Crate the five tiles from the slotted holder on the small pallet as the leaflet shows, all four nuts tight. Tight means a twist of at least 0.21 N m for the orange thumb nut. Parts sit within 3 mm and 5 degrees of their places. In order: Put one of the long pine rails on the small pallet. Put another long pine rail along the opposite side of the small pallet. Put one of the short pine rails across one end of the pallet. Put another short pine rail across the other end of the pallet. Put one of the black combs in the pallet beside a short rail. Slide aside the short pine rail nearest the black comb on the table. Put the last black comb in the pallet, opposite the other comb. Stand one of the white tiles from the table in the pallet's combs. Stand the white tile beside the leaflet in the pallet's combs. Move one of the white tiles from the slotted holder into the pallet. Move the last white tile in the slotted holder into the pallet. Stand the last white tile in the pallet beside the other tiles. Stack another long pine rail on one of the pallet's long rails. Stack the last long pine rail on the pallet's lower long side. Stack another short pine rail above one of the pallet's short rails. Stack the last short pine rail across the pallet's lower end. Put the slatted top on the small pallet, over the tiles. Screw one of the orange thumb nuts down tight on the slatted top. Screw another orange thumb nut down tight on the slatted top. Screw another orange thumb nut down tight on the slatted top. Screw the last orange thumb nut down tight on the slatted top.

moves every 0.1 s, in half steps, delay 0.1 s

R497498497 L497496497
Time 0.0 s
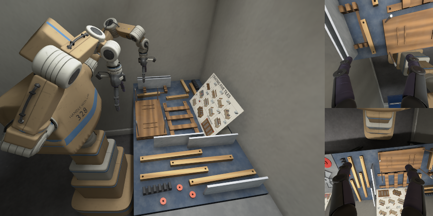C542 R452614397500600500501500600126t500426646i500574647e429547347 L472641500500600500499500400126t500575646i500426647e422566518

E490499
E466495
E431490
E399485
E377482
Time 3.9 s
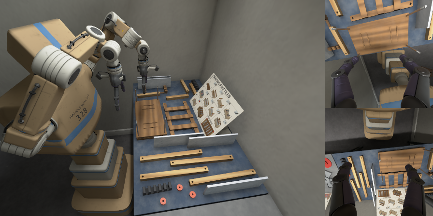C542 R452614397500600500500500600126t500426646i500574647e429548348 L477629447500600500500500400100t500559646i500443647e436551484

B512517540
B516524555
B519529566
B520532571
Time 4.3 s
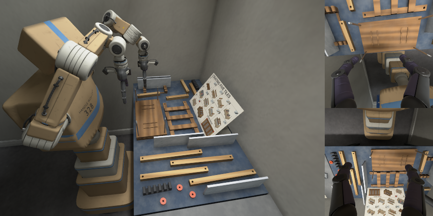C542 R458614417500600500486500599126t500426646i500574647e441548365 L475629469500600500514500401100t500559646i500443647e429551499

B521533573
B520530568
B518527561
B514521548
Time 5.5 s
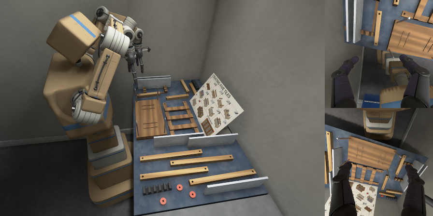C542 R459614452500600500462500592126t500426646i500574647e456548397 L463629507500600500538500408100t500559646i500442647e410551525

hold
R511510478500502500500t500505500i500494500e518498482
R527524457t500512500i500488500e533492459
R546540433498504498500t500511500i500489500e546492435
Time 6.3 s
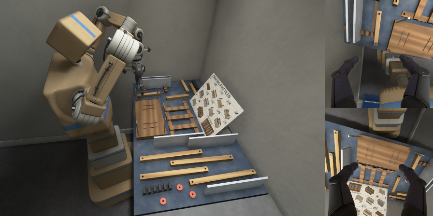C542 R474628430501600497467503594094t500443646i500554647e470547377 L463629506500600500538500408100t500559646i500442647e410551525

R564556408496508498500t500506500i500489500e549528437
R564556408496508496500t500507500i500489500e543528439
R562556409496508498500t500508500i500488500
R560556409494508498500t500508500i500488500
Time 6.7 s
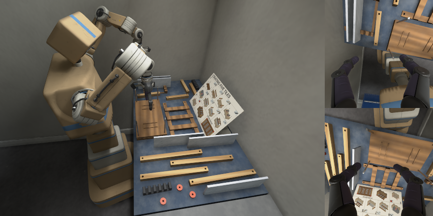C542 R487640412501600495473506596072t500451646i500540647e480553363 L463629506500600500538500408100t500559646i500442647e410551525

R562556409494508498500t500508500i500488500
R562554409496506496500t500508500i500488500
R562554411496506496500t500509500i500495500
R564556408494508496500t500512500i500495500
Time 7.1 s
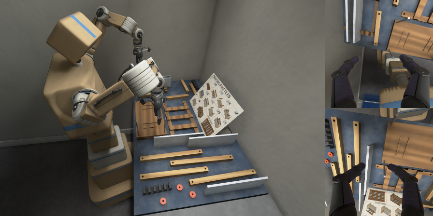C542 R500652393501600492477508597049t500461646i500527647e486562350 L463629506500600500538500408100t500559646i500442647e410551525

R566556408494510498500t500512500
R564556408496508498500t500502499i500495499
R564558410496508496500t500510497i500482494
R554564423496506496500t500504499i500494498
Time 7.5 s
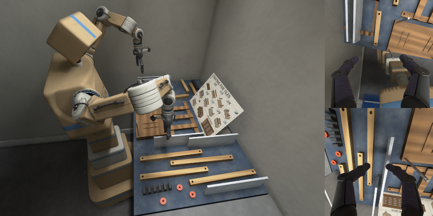C542 R514665374501599489483511598032t500471645i500520645e489571340 L463629506500600500538500408100t500559646i500442647e410551525

R539566445496504496500t500513497i500487495e520556484
R521560469t500499501i500506502e520556492
R508548490t500498502i500510503e516546498
R500526502e510526504
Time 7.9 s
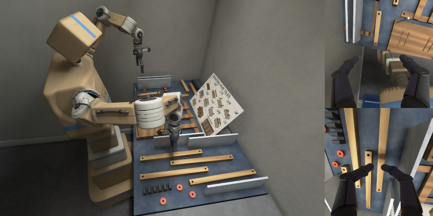C542 R520678366501599487485513598024t500477645i500518645e492582337 L463629506500600500538500408100t500559646i500442647e410551525

Re506514504
hold
hold
hold
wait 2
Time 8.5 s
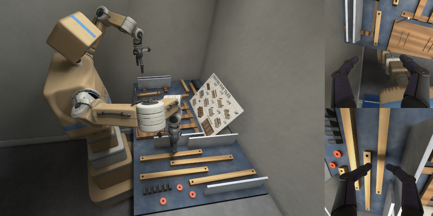C542 R520679366502599487485513598032t500475646i500524646e493583336 L463629506500600500538500408100t500559646i500442647e410551525

R496494502
R496492504
hold
hold
hold
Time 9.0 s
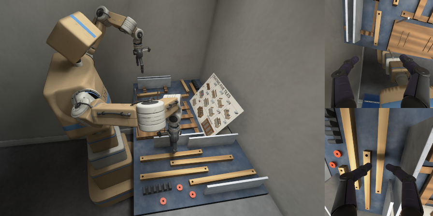C542 R519679367502599487485513598032t500475646i500524646e493583337 L463629506500600500538500408100t500559646i500442647e410551525

R496518498
R496540498500502500500
R496552498
R496550498e512544508
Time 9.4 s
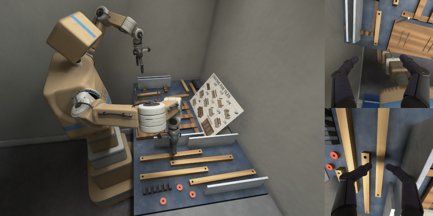C542 R519686366502599487486513598032t500475646i500524646e494587337 L463629506500600500538500408100t500559646i500442647e410551525

R496546500e510542506
R496540500e508538506
R496530500e506534508
R496520500e504526504
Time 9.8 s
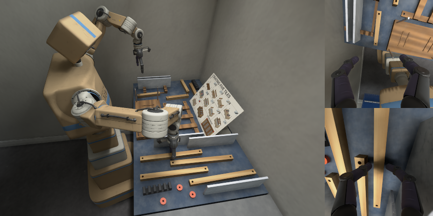C542 R519695366502599487486514598032t500475646i500524646e496595338 L463629506500600500538500408100t500559646i500442647e410551525

R498510500e502516504
Re500508502
Le504506496
hold
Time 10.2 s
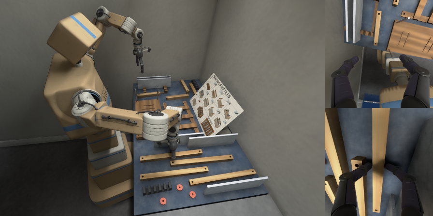C542 R519697366502599487486513598032t500475646i500524646e495596337 L463629506500600500538500408100t500559646i500442647e410552524

hold
R496500500498500500500t500505500i500496500 L496502502
hold
Rt500506500i500496500
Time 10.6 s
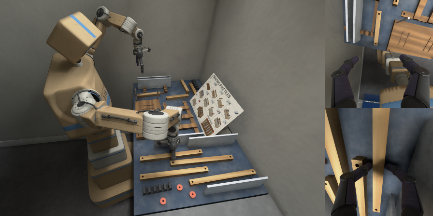C542 R519696366502599486486514598026t500479646i500522646e496596338 L463629506500600500538500408100t500559646i500442647e410551525

Rt500506500i500496500
Rt500500499i500496500
Rt500510496i500486495
Rt500520491i500471487
Rt500528486i500462478
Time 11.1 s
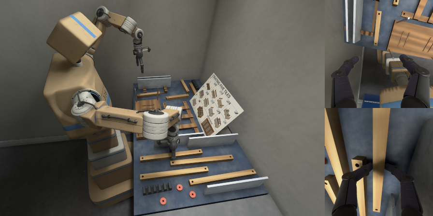C542 R519696366502599486486514598021t500481646i500519646e496596338 L463629506500600500538500408100t500559646i500442647e410551525

hold
Ri500462478
Rt500526487
hold
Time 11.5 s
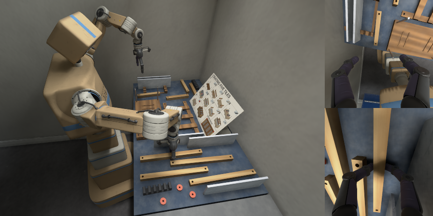C542 R519696366502599486486514598019t500483645i500519646e496596338 L463629506500600500538500408100t500559646i500442647e410551525

hold
R496486500
R496474498
R498454498
R498438500
R498422502
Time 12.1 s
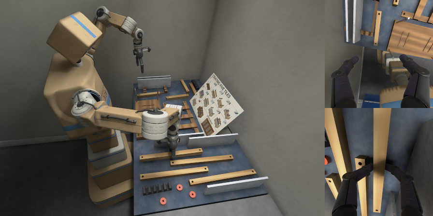C542 R519690366502599486486514598019t500483645i500519646e494592336 L463629506500600500538500408100t500559646i500442647e410551525

R496414502
R496408500e486444502
R498408500e482434508
R498406502e480434510
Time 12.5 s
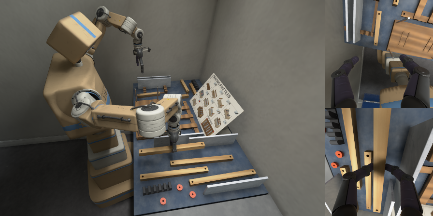C542 R519673366502599487486514598019t500483645i500519646e491581334 L463629506500600500538500408100t500559646i500442647e410551525

R496406502e478436515
R496408506500498500500e476436519
R494418516500492500500e477438529
R489440546500474502500e485446546
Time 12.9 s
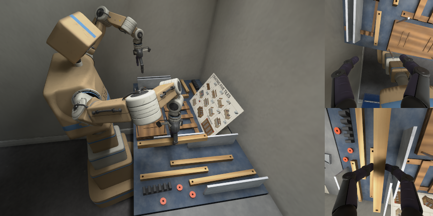C542 R519655367503599487485514598019t500483645i500519646e485567336 L463629506500600500538500408100t500559646i500442647e410551525

R480464579500456502500e497462562
R475484607500442502500e506476576
R473494621502434500500e508486584
R471496623502432500500
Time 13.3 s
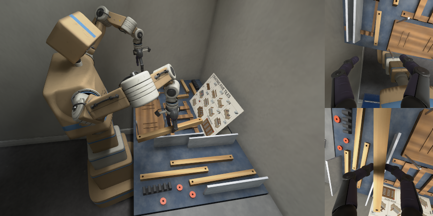C542 R515649384506599488454513588019t500483645i500519646e485561350 L463629506500600500538500408100t500559646i500442647e411551525

R471496623502430502500
R471496625502430502500
R473496627504430502500
R471496625502430502500
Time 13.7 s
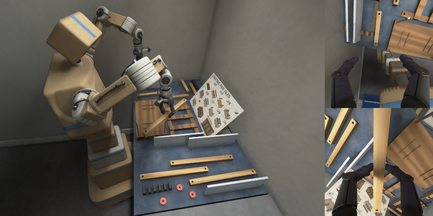C542 R510649409510599492418512556019t500483645i500519646e485560368 L463629506500600500538500408100t500559646i500442647e410551525

R473496623502430502500
R473496623502432502500
R473496619502434502500
R478496599502444500500
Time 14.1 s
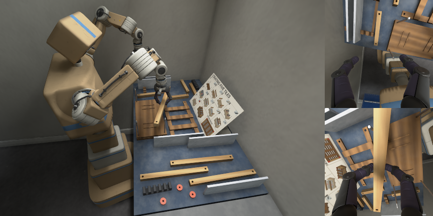C542 R505649435510599498401510510019t500483645i500519646e479562388 L463629507500600500538500408100t500559646i500442647e410551525

R484496572504458500500
R493496536504478500500
R496496510502492500500
hold
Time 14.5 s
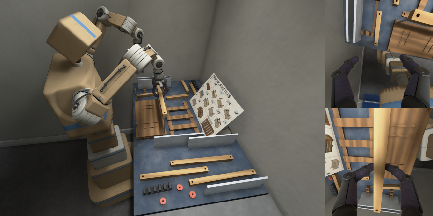C542 R502649448509600501402509485019t500483645i500519646e476563396 L463629507500600500538500408100t500559646i500442647e410551525

hold
Rt500525488i500461477
hold
hold
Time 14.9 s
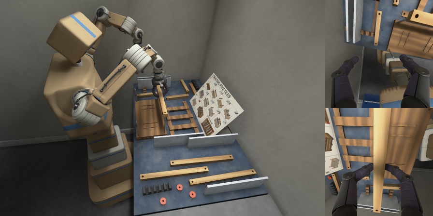C542 R502649448509600501402509485019t500483645i500519646e476563396 L463629507500600500538500408100t500559646i500442647e410551525

hold
R498498496
R498498492
R498498492
hold
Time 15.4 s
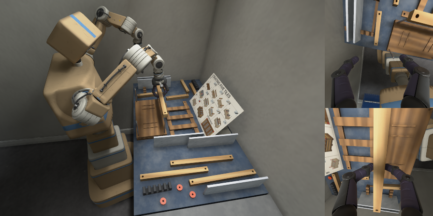C542 R502649447509600501402510485019t500483645i500519646e476563395 L463629507500600500538500408100t500559646i500442647e410551525

hold
R500510496500500502500
R502522494500500504500
R502518494
R500506496
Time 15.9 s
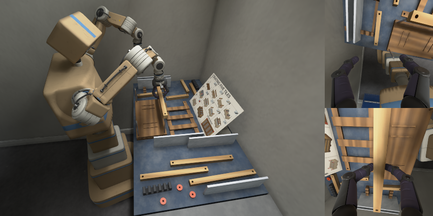C542 R503652447508600501401508485019t500483645i500519646e478565395 L463629507500600500538500408100t500559646i500442647e410551525

hold
hold
hold
R498496498
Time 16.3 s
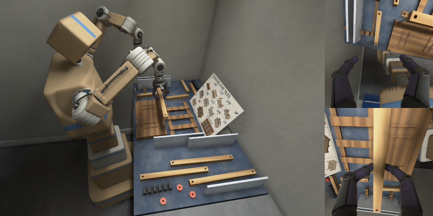C542 R503652447508600501401508485019t500483645i500519646e478565395 L463629507500600500538500408100t500559646i500442647e410551525

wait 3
R498498498
R498500500
R498504500
R498506498
R498508496
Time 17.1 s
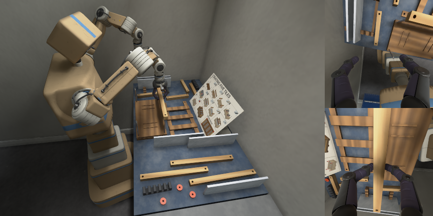C542 R503653447508600501401508485019t500483645i500519646e478566396 L463629507500600500538500408100t500559646i500442647e410551525

R498508496
R498494496
hold
hold
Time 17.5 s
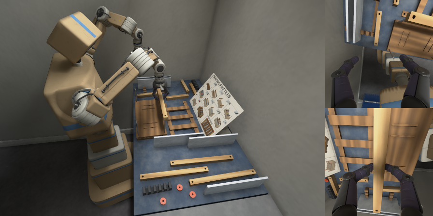C542 R503653447508600501401508485019t500483645i500519646e478566395 L463629507500600500538500408100t500559646i500442647e410551525

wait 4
R500498498
R500498500
hold
R496498500
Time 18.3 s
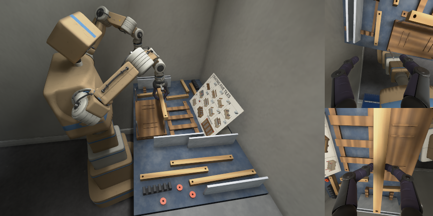C542 R503654448507600501401508485019t500483645i500519646e478566396 L463629507500600500538500408100t500559646i500442647e410551525

R496500498
R494500496t500524489i500460476
R496498494
R498498494
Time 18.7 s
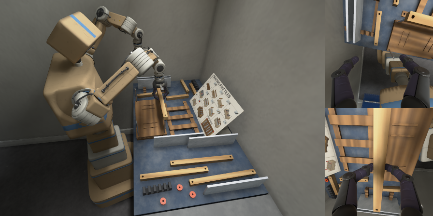C542 R503654448508600501401508485019t500483645i500519646e479566396 L463629507500600500538500408100t500559646i500442647e410551525

R500498494
R502498496
R502498498
hold
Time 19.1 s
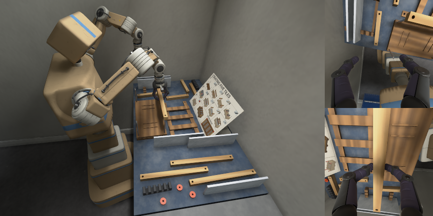C542 R503654448508600501401508485019t500483645i500519646e479567396 L463629507500600500538500408100t500559646i500442647e410551525

R498498498
R496498498
hold
hold
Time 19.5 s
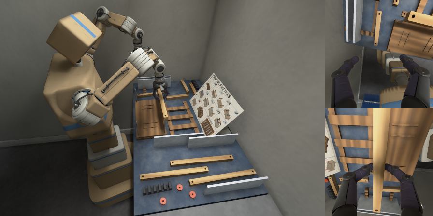C542 R503655448508600501401508485019t500483645i500519646e479567396 L463629507500600500538500408100t500559646i500442647e410551525

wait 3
R496498498
R496504498
R498508498
R498508496
R498508496
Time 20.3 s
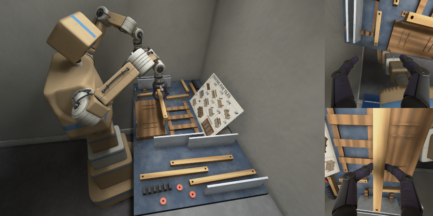C542 R503656448508600501401508485019t500483645i500519646e479568396 L463629507500600500538500408100t500559646i500442647e410551525

R498508498
R498508498
R498508498
R498508496
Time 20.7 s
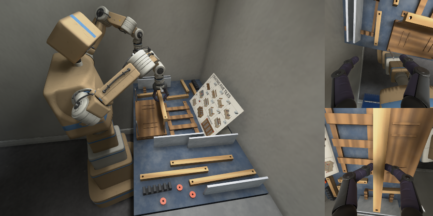C542 R503658448508600501401508485019t500483645i500519646e480569396 L463629507500600500538500408100t500559646i500442647e410551525

R498508496
R498508496
R498508498
R498508498
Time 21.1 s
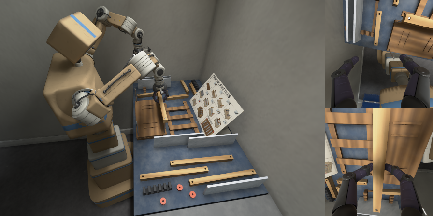C542 R503661448508600501401508485019t500483645i500519646e481570397 L463629507500600500538500408100t500559646i500442647e410551525

hold
hold
hold
R498498498t500521491i500466480
R498502496t500516495i500472486
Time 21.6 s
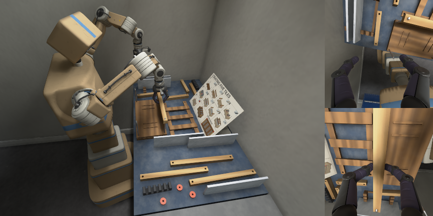C542 R503662448508600501401508485019t500483645i500519646e481571397 L463629507500600500538500408100t500559646i500442647e410551525

R498506496t500512496i500477489
R498508496t500510497i500481492
R498510498t500510497i500484494
R498510498t500509497i500486495
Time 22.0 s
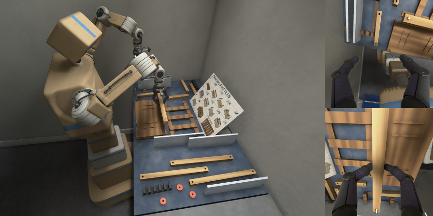C542 R503664448508600501401508485020t500481647i500518646e481572397 L463629507500600500538500408100t500559646i500442647e410551525

R500508498t500508497i500488495
R500508498i500489496
R498508498
R498508498t500507498i500489496
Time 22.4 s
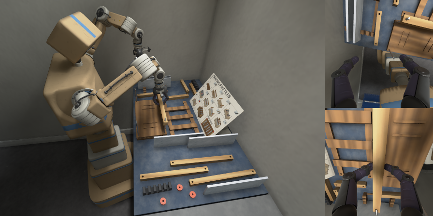C542 R503666448508600501401508485021t500481646i500519646e482574397 L463629507500600500538500408100t500559646i500442647e410551525

R498508496
R498510496i500490496
R498510496t500506498
R498508498i500490497
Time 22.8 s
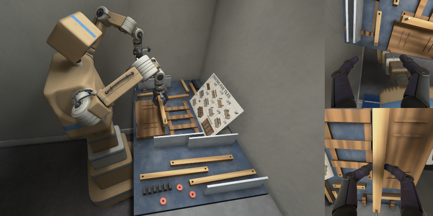C542 R503669448508600501401508485021t500481647i500519646e483575398 L463629507500600500538500408100t500559646i500442647e410551525

R498508498
R498508498
R498508498
R498508496
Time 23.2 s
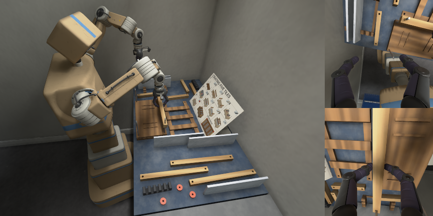C542 R503671448508600501401508485021t500481647i500519646e483577398 L463629507500600500538500408100t500559646i500442647e410551525

R498508496
R498508496
R498508498
R498510498
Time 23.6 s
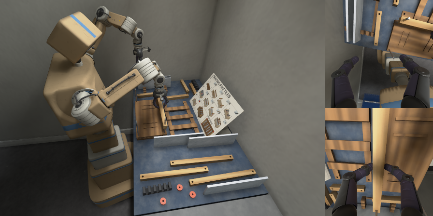C542 R503673448508600501401508485021t500481647i500519646e484578398 L463629507500600500538500408100t500559646i500442647e410551525

R498510498
R498508496
R498508496
R498508496
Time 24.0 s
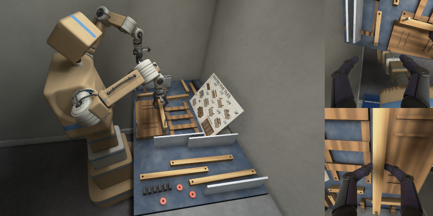C542 R503676448508600501401508485021t500481647i500519646e484580399 L463629507500600500538500408100t500559646i500442647e410551525

R498508498
R498510498
R498510496
R498508496
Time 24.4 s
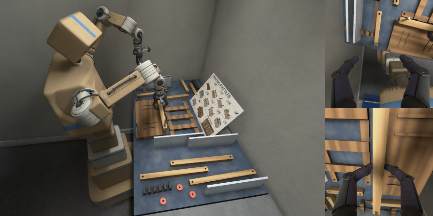C542 R503678448508600501401508485021t500481647i500519646e484581399 L463629507500600500538500408100t500559646i500442647e410551525

R498508498e506520502
R498508498
R500508496
R500508496
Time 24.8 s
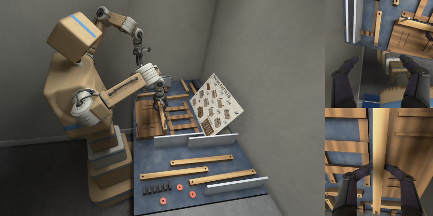C542 R503681448508600501401508485021t500481647i500519646e485584399 L463629507500600500538500408100t500559646i500442647e410551525

R498508498
R498508496
R498510496
R498496496
